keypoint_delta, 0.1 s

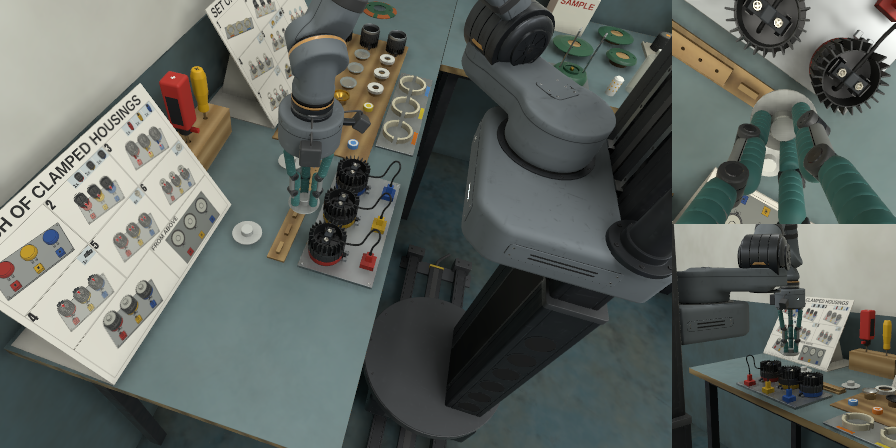R 2 608 548, -1 100 1, 88 1 -47, 22. Base. Camera 1521, 8 78 62, 99 -10 0

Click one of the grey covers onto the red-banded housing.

R535501466514500499490500497 B500500500
